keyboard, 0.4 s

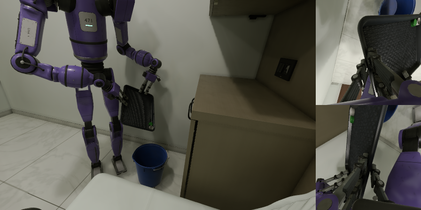R -234 395 971, 45 74 50, -89 41 20, 15. L -111 367 1142, -42 90 -9, 35 7 -93, 11. Camera 593, 1 40 92, 100 -3 0

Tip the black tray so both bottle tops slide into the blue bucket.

R> f13 w5 i1 e1 j1 x15 L> d3 f10 w1 i1 e1 j1 x11
